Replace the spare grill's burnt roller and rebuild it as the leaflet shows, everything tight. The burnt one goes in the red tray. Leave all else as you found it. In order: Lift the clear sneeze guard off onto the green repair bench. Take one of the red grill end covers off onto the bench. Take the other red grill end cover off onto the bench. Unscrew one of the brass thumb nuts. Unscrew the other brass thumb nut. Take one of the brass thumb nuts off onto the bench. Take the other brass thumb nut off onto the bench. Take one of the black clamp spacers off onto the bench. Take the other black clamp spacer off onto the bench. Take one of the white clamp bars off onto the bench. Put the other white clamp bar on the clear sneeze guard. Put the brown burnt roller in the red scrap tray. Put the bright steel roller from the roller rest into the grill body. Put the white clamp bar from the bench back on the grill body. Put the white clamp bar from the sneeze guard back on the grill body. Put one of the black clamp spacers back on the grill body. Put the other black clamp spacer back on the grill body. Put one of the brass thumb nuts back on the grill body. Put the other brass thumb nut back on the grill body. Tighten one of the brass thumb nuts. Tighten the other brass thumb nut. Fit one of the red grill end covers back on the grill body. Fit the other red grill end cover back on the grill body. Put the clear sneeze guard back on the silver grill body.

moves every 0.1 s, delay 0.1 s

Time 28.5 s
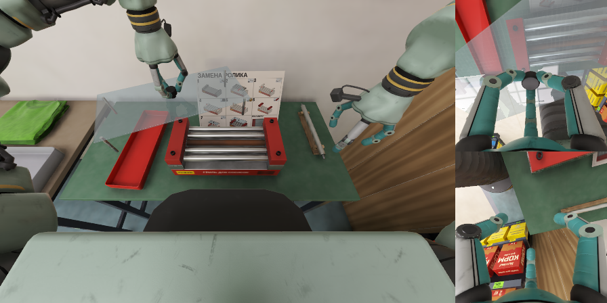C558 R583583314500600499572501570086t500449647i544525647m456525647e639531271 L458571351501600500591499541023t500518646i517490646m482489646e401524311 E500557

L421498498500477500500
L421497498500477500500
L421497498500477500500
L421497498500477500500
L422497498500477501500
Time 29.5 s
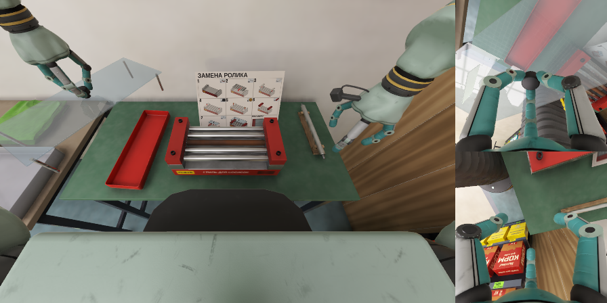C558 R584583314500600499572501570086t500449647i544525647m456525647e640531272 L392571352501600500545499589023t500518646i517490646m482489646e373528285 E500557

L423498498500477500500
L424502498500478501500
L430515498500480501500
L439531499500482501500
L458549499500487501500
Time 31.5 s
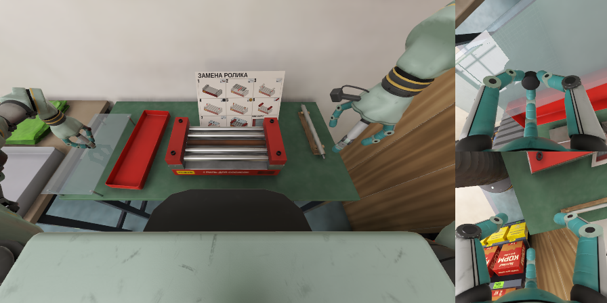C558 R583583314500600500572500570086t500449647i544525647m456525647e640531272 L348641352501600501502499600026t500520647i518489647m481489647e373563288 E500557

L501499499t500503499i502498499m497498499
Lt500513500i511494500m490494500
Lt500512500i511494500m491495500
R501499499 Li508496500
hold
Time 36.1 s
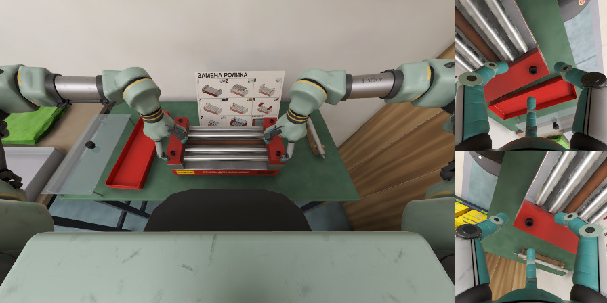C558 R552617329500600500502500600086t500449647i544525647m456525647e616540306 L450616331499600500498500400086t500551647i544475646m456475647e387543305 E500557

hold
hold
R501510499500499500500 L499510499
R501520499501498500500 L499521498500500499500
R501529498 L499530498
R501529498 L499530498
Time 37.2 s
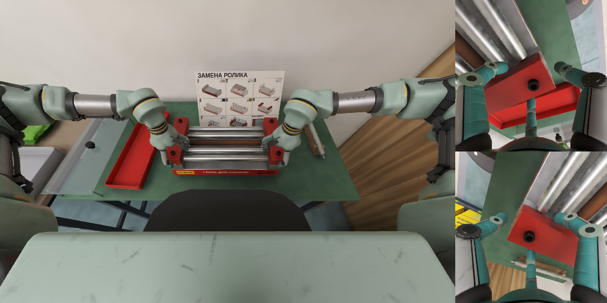C558 R553629329500600500500500600086t500449647i544525647m456525647e616548307 L450630331500600499499499400086t500551647i544475646m456475647e387551305 E500557

Rt500504500i496498500m504498500 Lt500496500i496502500m504502500
Rt500505500 Lt500495500i495503500
Rt500505500i496498500m504498500 Lt500495500m504502500
Rt500505500i496498500m504498500 Lt500495500i496502500m504502500
Rt500505500i496498500m504498500 Lt500495500i496502500m504502500
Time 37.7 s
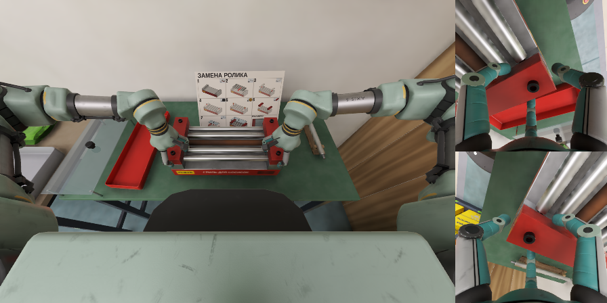C558 R553630329500600500500500600077t500454647i541523647m459523647e616548307 L450630331500600500499500400076t500546647i540477646m459477647e387551305 E500557

Rt500505500i496497500m504497500 Lt500495500i496502500m504502500
Rt500505500i496497500m504497500 Lt500495500i496502500m504503500
Rt500505500i496497500m504497500 Lt500495500i501500500m504503500
Rt500505500i499500500m505498500 Lt500495500i501500500m504503500
R500499498t500501500i500501500m505498500 Lt500500499m505502500
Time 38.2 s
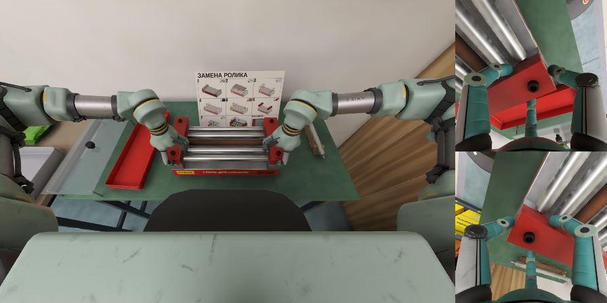C558 R553630329500600500500500600065t500461647i537521647m465520647e616548307 L450630331500600500499500400066t500539647i538478646m465480647e387551305 E500557

Rt500505499i493496499m507497499 L500499499t500501500m501500500
Rt500516495i478487493m519489493 Lt500489497i487507497m513507496
Rt500526491i467480486m531482486 Lt500478494i474515492m525514490
Rt500528489i464480483m534481483 Lt500470489i465520485m534519483
Ri465481484
Rt500526490 Lt500473490
hold
Li467518486
hold
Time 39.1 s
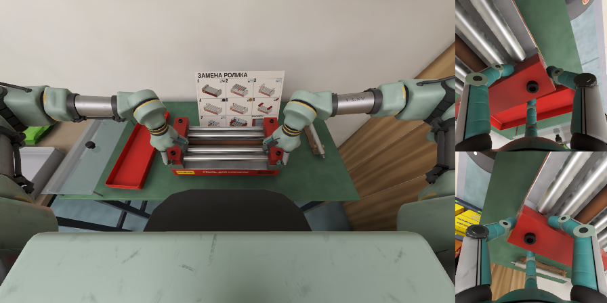C558 R553630329500600500500500600059t500464646i535519646m467518646e616549307 L450630331500600499499499400060t500536646i536480646m468482646e387551306 E500557

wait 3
R500498500
hold
hold
R500493500 L500494500
R500486500 L500489500
R501473499500501500500 L501481500
R505465498500506500500 L499475498i466517486m533517484
R516469495500522500500 L492471490
R530479491500541500500 L482471481
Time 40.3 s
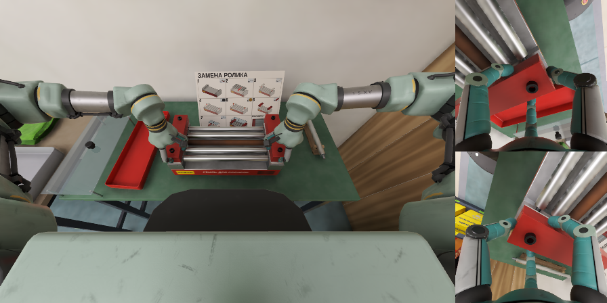C558 R554623329500600500502500600059t500465646i535520646m467518646e617544305 L450626331500600499499499400059t500536646i536480646m468482646e387549305 E500557

R541490488500555500500 L470479469
R545495487500562500500 L461490461
R547498487500564500500 L457504457
R546500488500564499500m534483484 L457517459
R545509488500563499500 L466533468
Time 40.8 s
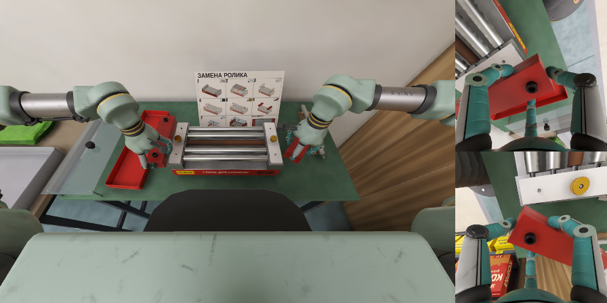C558 R569618326500600500569501573059t500465646i535520646m467518646e629546292 L437619319500600500498500400059t500535646i536479646m468482646e374545291 E500557

R542521489500559499500 L477547478500501500500
R534542491500546499500 L488557488
R523558495500531499500 L495561494
R513569497500516499500 L499559497
R505571498 L500554498
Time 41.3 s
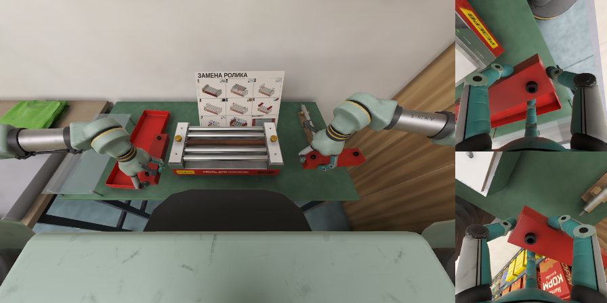C558 R585630322500600499600500505059t500465646i535520646m468519646e638554280 L428639311500600499498499400059t500535646i536479646m468482646e368555283 E500557

R501562498e491528510 L500542498
R500549497e492523508 L499531498
R499533498501500500500e493516507 L500521498
R500522498t500519494i472486490m527486490e495510505 L500514499t500481493i473514490m527513489
R500512499t500507498i490495498m510495498 L500508499t500493498i490505498m510505498
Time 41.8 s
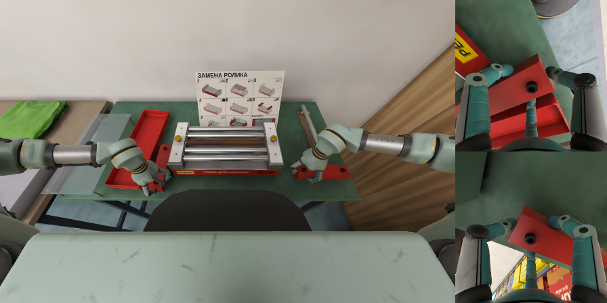C558 R586655321500600499600500499059t500465646i535520646m468519646e635565282 L428657310500600499498499400059t500535646i536479646m468482646e371564285 E500557

Rt500499500i501500500m499500500 Lt500501500i501500500m499500500
Rt500498500i502501500m499501500 L500500499t500502500i501499500m498499500
Rt500497500i502501500m498502500 Lt500503500i502499500m498499500
Rt500497500i503502500m497502500 Lt500504500i503498500m497498500
Rt500487500i509506500m490506500 Lt500512500i510494500m490494500
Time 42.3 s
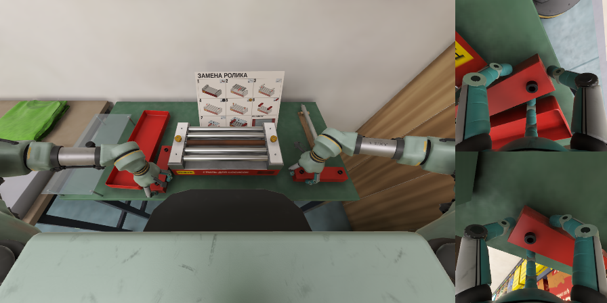C558 R586659322500600499600500499065t500462646i538521647m465520647e634567283 L428659311500600500498500400065t500538646i538478646m465480646e372566285 E500557

Ri508505500m491505500 Li508495500
Ri504503500m494504500 Li503498500m493496500
Rm498501500
hold
Rt500500501
hold
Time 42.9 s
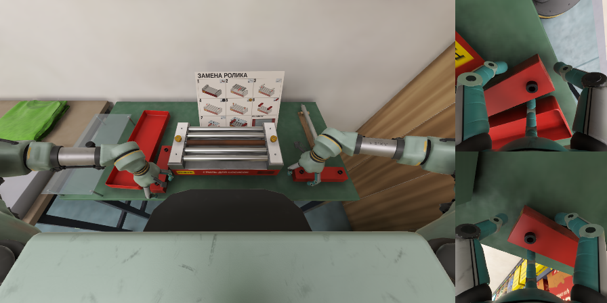C558 R586659322500600499600500499086t500449647i545526647m456525647e635567283 L428659311500600500498500400085t500550646i544474646m456475647e372565285 E500557

hold
R500491499 L500488499
R500482499 L500475499
R500470499 L500458499
R499462498 L500446499
R499457498 L500438499
R500456498 L500436499
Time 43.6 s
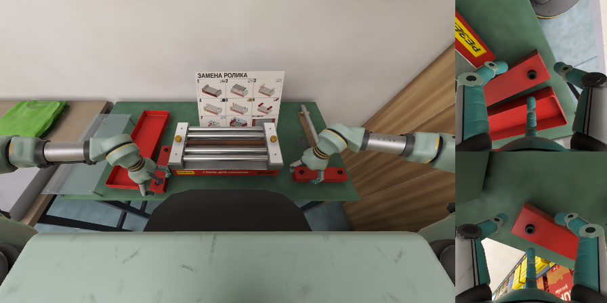C558 R586651322500600500600500499086t500449647i545526647m456525647e636563281 L428648311501600500498500400085t500550646i544474646m456475647e369560283 E500557

R500460499 L500440499
R500466499 L500448499
R500474499 L500459499
R500482499 L500471498
R500489499 L500482499
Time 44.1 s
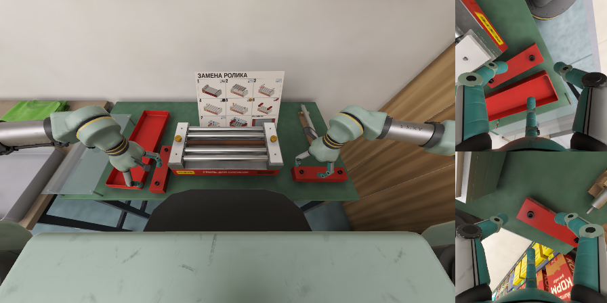C558 R586635322500600500600500499086t500449647i545526647m456525647e638556279 L428625311501600500498500400085t500550646i544474646m456475647e367549279 E500557

hold
hold
hold
hold
Lt500503501i501499501m499499501
Lt500510503i508496502m492495502
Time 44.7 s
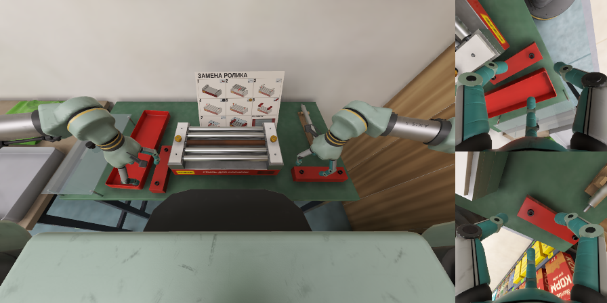C558 R586633322500600499600500499086t500449647i545526647m456525647e638555278 L428620311501600500498500400086t500550646i544474646m456475647e366547279 E500557

Lt500519503i517490502m483490502
Lt500523501i522487500m477487500
Lt500519498i519489498m481489498
Lt500513498
Lt500507498
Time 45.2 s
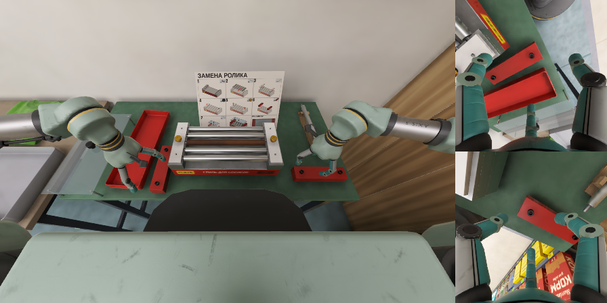C558 R586633322500600499600500499086t500449647i545526647m456525647e638555278 L428620311500600500498500400141t500577648i568460647m432460648e366547279 E500557

hold
hold
Rt500498500i501500500m498501500
Rt500490502i507504502m492505502
Rt500483502i517510502m482510502
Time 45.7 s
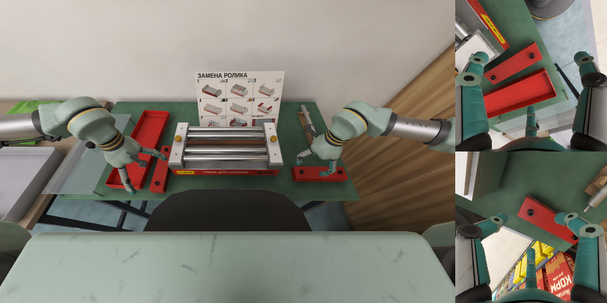C558 R586633322500600499600500499087t500448647i545526647m455526647e638555278 L428620311500600500498500400142t500582646i571459647m429459647e366547279 E500557

Rt500475500i523513500m477513500
Rt500478498i519511498m481511498
hold
Rt500493499
Rt500498499
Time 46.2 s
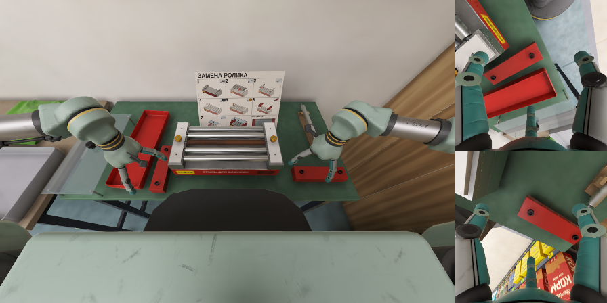C558 R586633322500600499600500499142t500419647i570540647m430540647e638555278 L428620311500600500498500400142t500582646i571459647m429459647e366547279 E500557

hold
R500491499t500501500 L500498499t500491500i493504500m507504500
R499479500500502500500 L501495500t500487500i489506500m510506500
R497466502500509500500t500509500i493496500m507496500 L502493503t500488500i490506500m509505500
R494460504500521500500t500512500i490494500m510494500 L505494507t500492500i491506500m509505500
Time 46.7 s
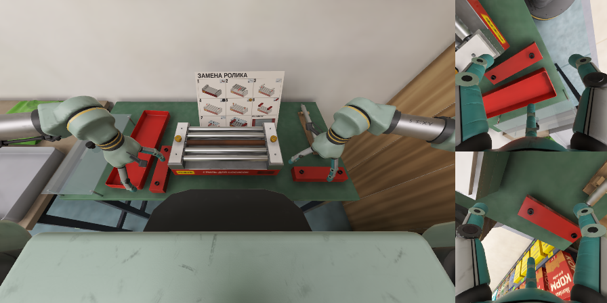C558 R586629322500600500600500498142t500418647i570541647m429541647e638554278 L428620311501600500498500400128t500572647i562464647m438464647e366547279 E500557

R490464507500534500500t500511500i490494500m509495500 L507496513500501500500t500494500i490506500m509505500e509493516
R486477510500547500500t500508499i491495499m509495499e492495516 L510498518500502500500t500495500i490506500m509505500
R484489512500556500500t500506500i491495500m509495500 L512498522t500495500i490505500m509505500
R483495514500560500500t500505500i490494500m509495500 L513498524500503500500t500493500i490505500m509505500
R483498514500562500500t500506500i490494500m510494500 L514498524t500492500i490506500m509505500
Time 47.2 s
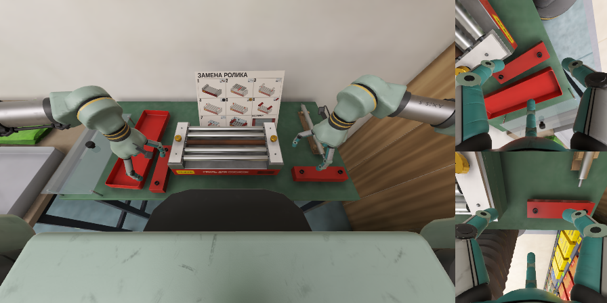C558 R581618326500600500582500443112t500434647i554532647m445532647e637551282 L432618318500600499496499400101t500562647i548472647m450471647e370545285 E500557

R483499513500562500500t500507500i490494500m510494500 L514499524501503500500t500492500i490506498m509505499
R483499513500563500500t500508500i490494500m510494500 L514499524501503500500t500492500i490506494m510506497
R483499513500563500500t500508500i490494498m510494499 L514499525t500492500i490506490m510506493
R482499513500563500500t500508500i490494494m510494495 L514499525500502500500t500492500i489506488m510506490
R482499513500562500500t500508500i490494490m510494491 L514499525500502500500t500489495i491505492m511506489
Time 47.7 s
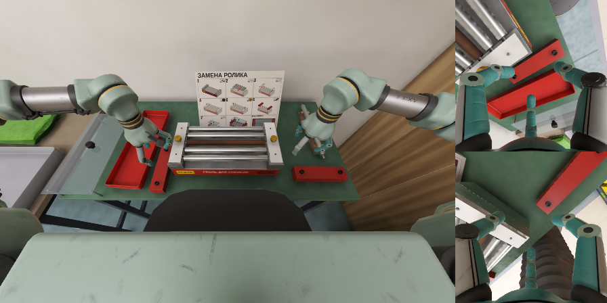C558 R574618332500600499506499400081t500445647i539522646m460523646e632555290 L438618328500600500492500400068t500550647i532482639m465480642e377544294 E500557

R482499513500562500500t500509500i489494488m512494487 L514499525500503500500t500488491i497502495m509505492
R483499513500562499500t500511495i490495491m510494490 L514499525501503500500t500488489i498502499m503502496
R483499513500563499500t500512491i496498495m503498494 L514498525501503500500t500488490i498501499m502501498
R483499513500563500500t500512488i497498498m503498498 L514498525t500492497i496502498m504502498
R482499513501563500500t500512490i499499500 L514499524500502500500t500496502i489506494m511507494
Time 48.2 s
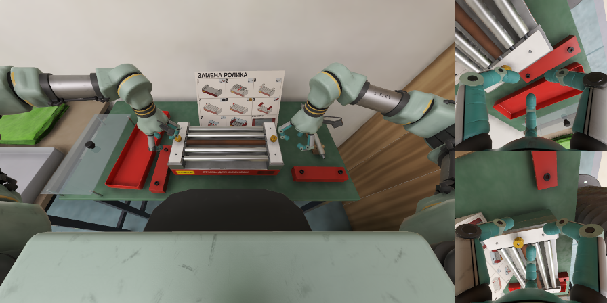C558 R567618338500600499425500434049t500462640i526515632m473515633e625561297 L444618339500600500488500401043t500531634i525486633m475485633e384543302 E500557

R482499514501562500500t500510498i494497498m506497498 L514499523500503500500t500505503i500500501m500501500
R482499514500562500500t500497503i499500500m501500500 L512500521t500501497i502499502
R483499514500562500500t500498500 L510502518t500499496i505497503m495497503
R483498513500563500500t500500497i502501501 L507505513501501500500t500496497
R482498513500563500500t500504496m499500501 L505508509t500497498i494504496m506503497
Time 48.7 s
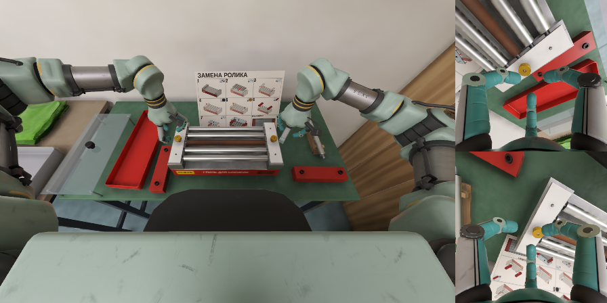C558 R560618344500600500402500518042t500468635i523514632m476514632e617568303 L449619348500600499485499401040t500530633i523486633m476487632e392543309 E500557

R483500512501559500500t500500499i499499500m501499500 L503509505t500500499i501500500m500499500
R485504510500552500500t500506497i490494495m510494495 L502509502500501500500t500499500
R489509508500539500500t500502499i501500500m501500500 L501508501
R494514504500525500500t500501500m498501501 L501506500m498499501
R497514501 L500504499
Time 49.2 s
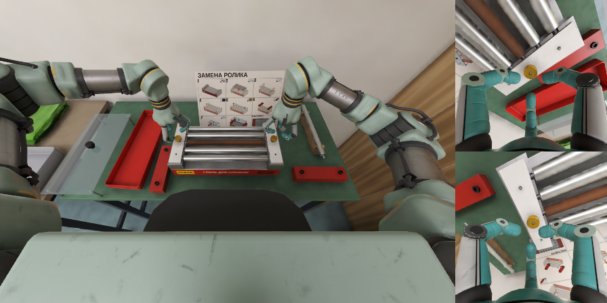C558 R554620349500600500441500581033t500473632i520512631m480512631e610574307 L450623351500600500484500401039t500528633i524487632m477486632e395545311 E500557

hold
L500500498
R500500499
hold
hold
hold
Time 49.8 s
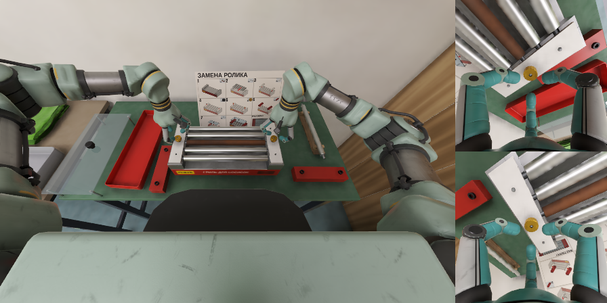C558 R553624350500600500446500584040t500472633i524514632m476514632e608578307 L450624351500600500484500401039t500527633i524486632m476486632e395546311 E500557

hold
R500499498
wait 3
R500507499500501500500 L500506499
R500515499 L501514499501499500500
R500520499500501499500 L501519499
R500519499 L500519499
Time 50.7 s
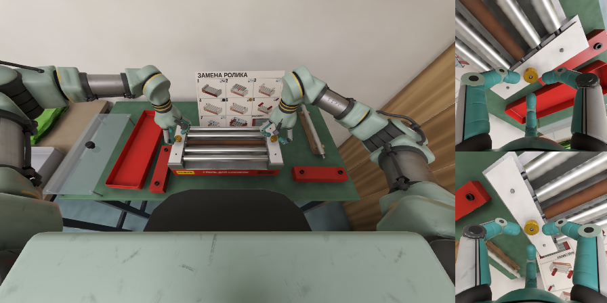C558 R553627349500600500447500585040t500472633i524514632m476514632e608579307 L450627351500600500485500401039t500527633i524486632m476486632e395547312 E500557

R500515498 L500515499
R500510498 L500510499
R500506498 L500505499
R500502499 L500502499
hold
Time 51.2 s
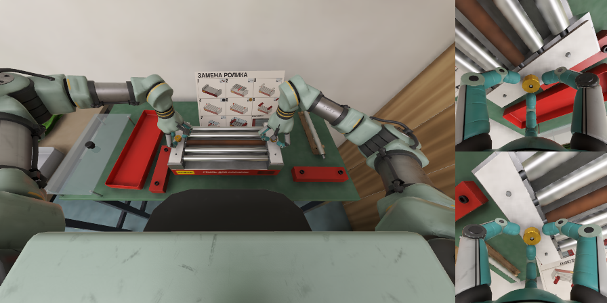C558 R553633349501600500447500585040t500472633i524514632m476514632e608583306 L450632351500600500485500401039t500527633i524486632m476486632e395551312 E500557

Rt500505500i497498500m504498500 Lt500495500i496502500m503502500
Rt500506500i496498500 Lm504503500
Rm504498500 Lt500495500i496502500
Rt500503500i496498500m504498500 Lt500497500i496502500m504502500
Rt500502500i496498500m504498500 Lt500497500i496502500m504502500
